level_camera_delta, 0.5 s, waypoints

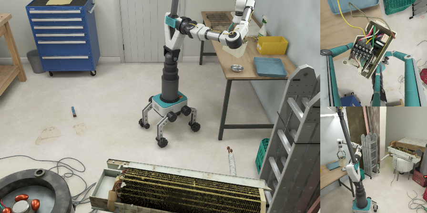R 600 930 2169, 0 100 0, -74 0 -67, 78, tips 0 -71 198, 22 27 197, -13 27 197. Base. Camera 1210, 0 59 81, 100 0 0

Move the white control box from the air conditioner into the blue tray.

R685501518500566500485t500537499i491481496m509475494 B500500500
